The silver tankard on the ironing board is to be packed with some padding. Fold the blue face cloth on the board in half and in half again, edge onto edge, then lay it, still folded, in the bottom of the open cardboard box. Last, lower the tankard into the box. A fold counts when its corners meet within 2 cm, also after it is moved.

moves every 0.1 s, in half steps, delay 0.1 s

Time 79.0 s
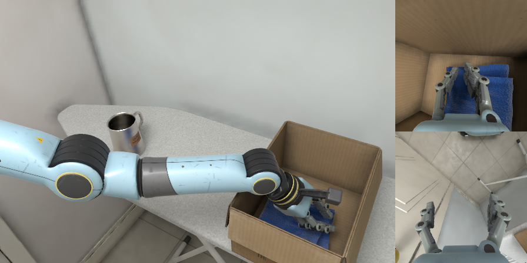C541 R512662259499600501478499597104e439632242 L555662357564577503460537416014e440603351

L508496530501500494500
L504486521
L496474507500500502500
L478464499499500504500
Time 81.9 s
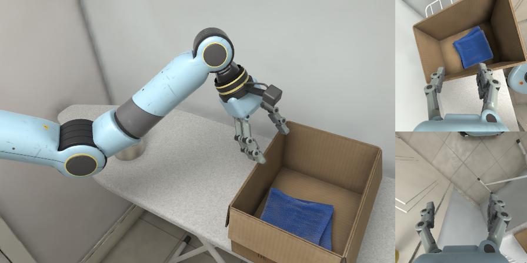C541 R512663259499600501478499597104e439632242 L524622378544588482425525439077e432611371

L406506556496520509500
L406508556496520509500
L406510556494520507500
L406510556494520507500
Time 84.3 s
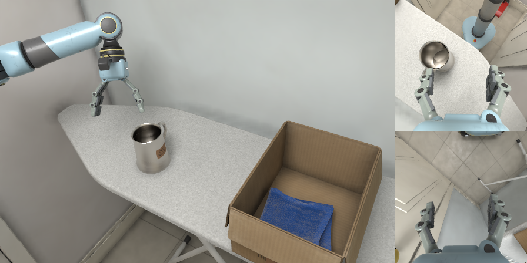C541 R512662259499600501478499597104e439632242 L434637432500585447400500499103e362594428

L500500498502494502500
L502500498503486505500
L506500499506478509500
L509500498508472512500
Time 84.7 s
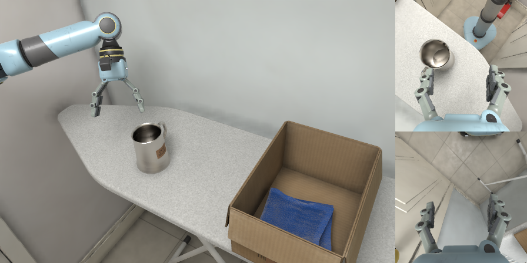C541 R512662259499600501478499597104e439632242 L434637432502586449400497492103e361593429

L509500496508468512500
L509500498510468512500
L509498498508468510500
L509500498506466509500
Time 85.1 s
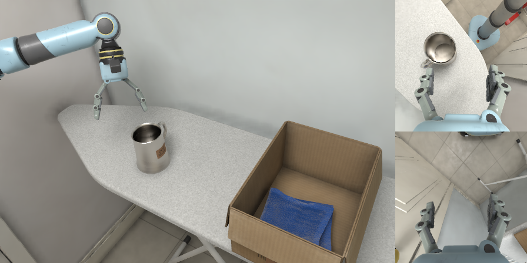C541 R512662259499600501478499597104e439632242 L436637431504589455405489469103e359591429

L509500498506466509500
L509500498506466509500
L509500498507466508500
L511500498505466507500
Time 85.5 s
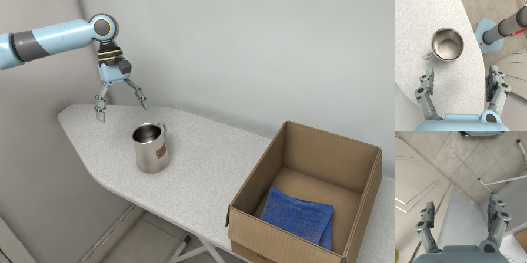C541 R512662259499600501478499597104e439632242 L438637431509592461417485446103e357588430

L511498498503466507500
L511500498501464506500
L511500498501464506500
L511500498501466506500
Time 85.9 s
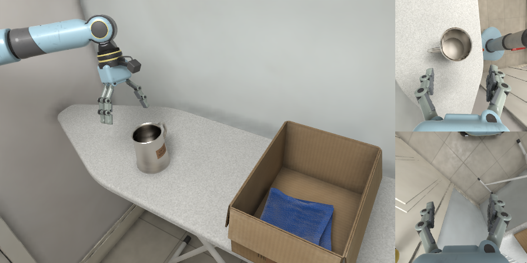C541 R512662259499600501478499597104e439632242 L440637430513593466435482426103e355585431

L511500498499466506500
L511500496497466504500
L511500496495464503500
L513500499493464503500
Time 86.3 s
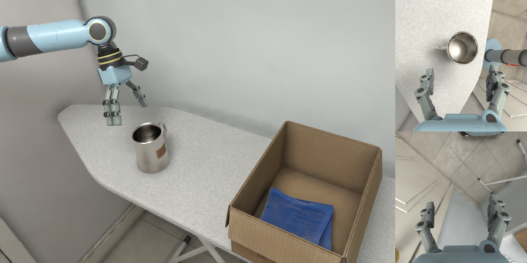C541 R512662259499600501478499597104e439632242 L443637430518593469457479412103e354583432

L513500499489466502500
L513500499487468501500
L512500501485468501500
L512502501484470499500
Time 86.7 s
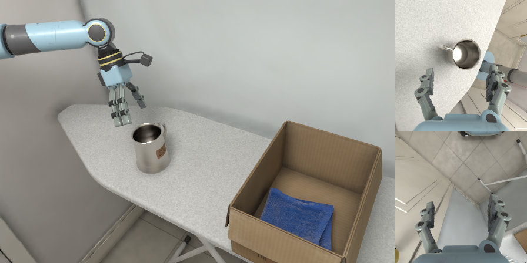C541 R512662259499600501478499597104e439632242 L445637429525591467480471406103e354581432

L510502500482472498500
L511500498480474498500
L508500500482478496500
L506500501486484497500
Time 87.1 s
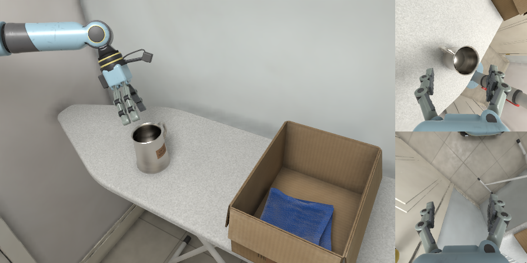C541 R512662259499600501478499597104e439632242 L448638429533586461499458409103e352578432

L502500500492492498500
L502500498
hold
hold
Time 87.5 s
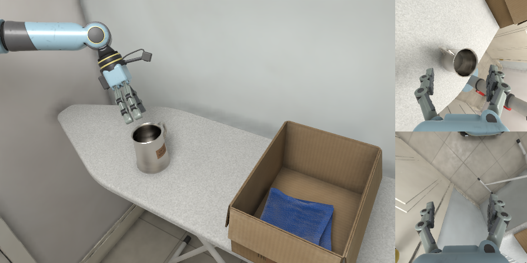C541 R512662259499600501478499597104e439632242 L448638429536583458504454411103e352576433

L500496498501508496500
L501494496501516494500
L501492494504524491500
L504492493504530489500
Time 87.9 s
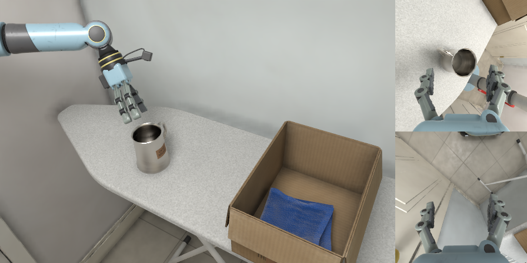C541 R512662259499600501478499597104e439632242 L449637429536583456495455411103e352578432

L504490491505534487500
L504490491505534487500
L504492491507534487500
L504494491507534487500
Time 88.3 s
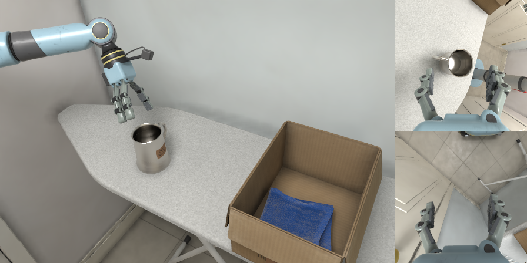C541 R512662259499600501478499597104e439632242 L449635427532581451469460414103e355586431

L506496491507534487500
L504496491506532489500
L504498491506532489500
L504500491507534487500
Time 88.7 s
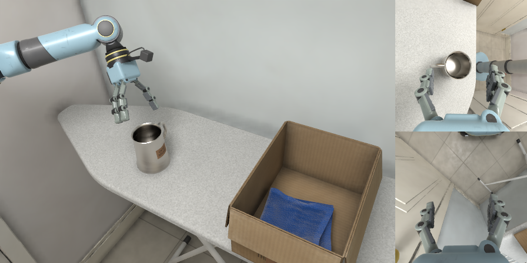C541 R512662259499600501478499597104e439632242 L450634425527581448446468422103e360593429

L506500491507534487500
L504500491507534487500
L504500491506534489500
L504500491506532489500
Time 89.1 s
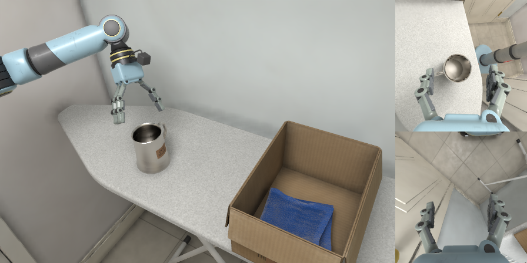C541 R512662259499600501478499597104e439632242 L451634423521581446425478438103e365599426

L504502491507532487500
L504504491507534487500
L504506491507534487500
L506508491509532488500
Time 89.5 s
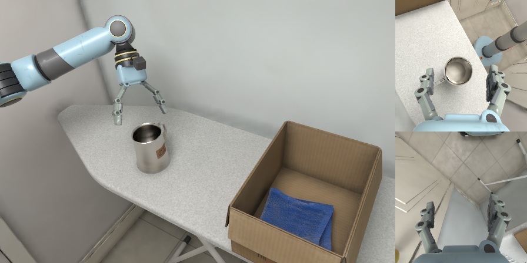C541 R512662259499600501478499597104e439632242 L452635422515582445410488458103e371603424

L504510491508532489500
L504508491506530489500
L504508493504524491500
L501506496503518495500
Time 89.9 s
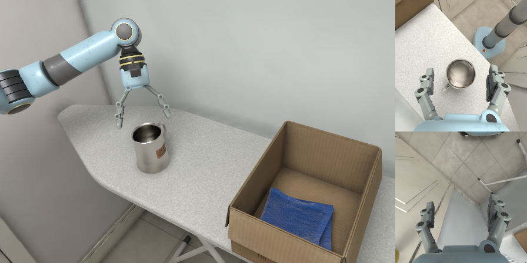C541 R512662259499600501478499597104e439632242 L453637420510584447402498479103e375607421

L500502498503510496500
hold
L498500500500500500500
hold
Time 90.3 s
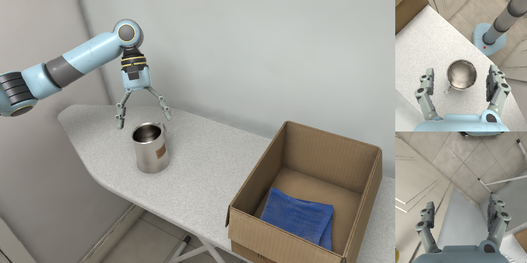C541 R512662259499600501478499597104e439632242 L453637419508585448401501485103e377608420

L500500500
hold
L498508498
L497526495
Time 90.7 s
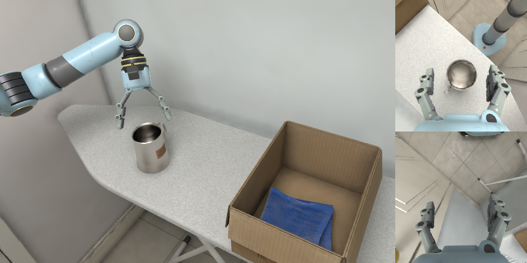C541 R512662259499600501478499597104e439632242 L453638419508585447401500485103e377608420

L497540495
L498544498
L498544498
L498542498
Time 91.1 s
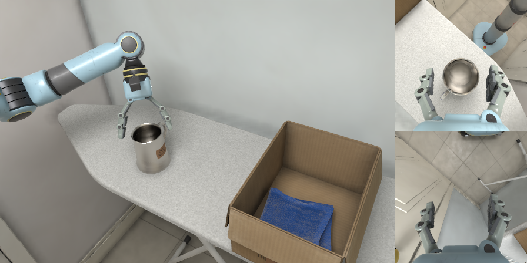C541 R512662259499600501478499597104e439632242 L453646419508585447401500485103e376611418

L500540500
L500536500
L500526500
L500512500
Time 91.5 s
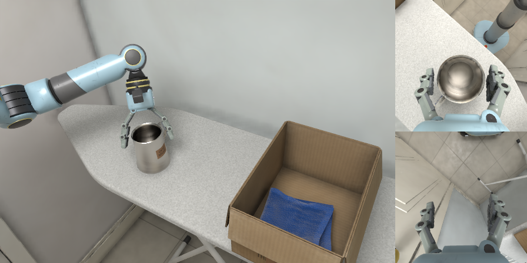C541 R512662259499600501478499597104e439632242 L453654418508585447401500485103e376614416

hold
hold
L500498500500500502464
hold
L500500500
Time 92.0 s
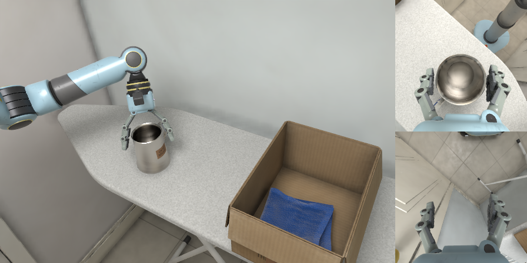C541 R512662259499600501478499597104e439632242 L453655418508585447401500485103e377614415

hold
hold
hold
hold
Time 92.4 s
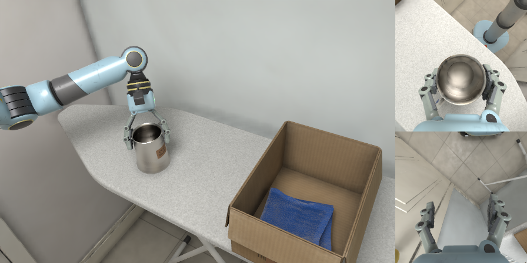C541 R512662259499600501478499597104e439632242 L453655418508585447401499485085e377615415

hold
L498478498
L503454496500498500500
L509434494500494498500
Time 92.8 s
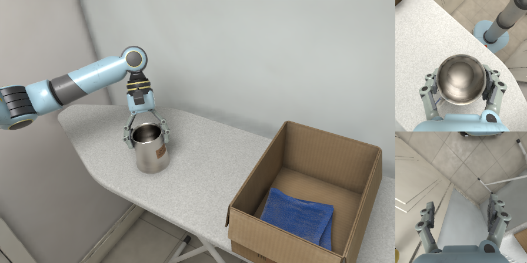C541 R512663259499600501478499597104e439632242 L453654418507584447401499485083e376614416

L517424487500490500500
L531416480500484500500
L545414473500478500500
L552416466500474500500
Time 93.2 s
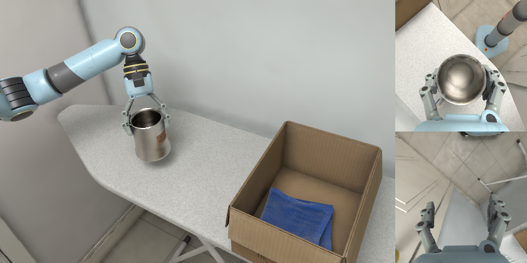C541 R512662259499600501478499597104e439632242 L457639416511585448403499477083e378610419

L557422461500472498500
L562428458498470498500
L567434455498466498500
L571440454498464498500
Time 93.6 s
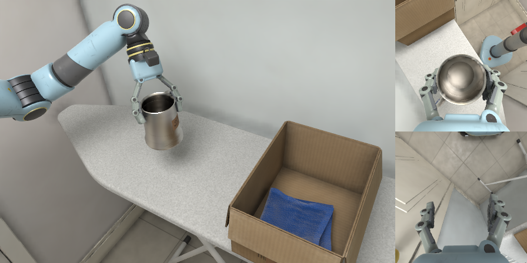C541 R512662259499600501478499597104e439632242 L469622408522585452409499458083e388609416

L575448452500464498500
L580458449500466498500
L583470446500466498500
L585482444498466500500
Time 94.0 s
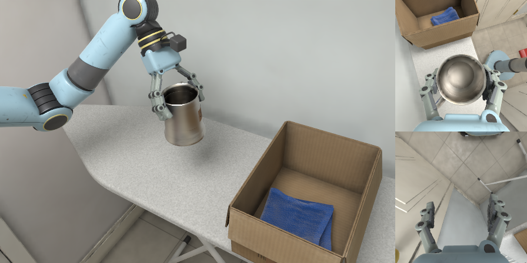C541 R512662259499600500478499597104e439632242 L485612398534585459423500436083e404612407

L587488445498468500500
L587492445500468498500
L587494445502468498500
L586496442500468498500
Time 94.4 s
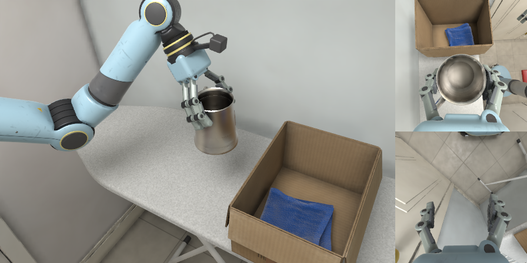C541 R512662259499600500478499597104e439632242 L503609387543585468441499419083e421613390

L586498442500470500500
L585502444500468500500
L585502444500468498500
L583508446500466498500
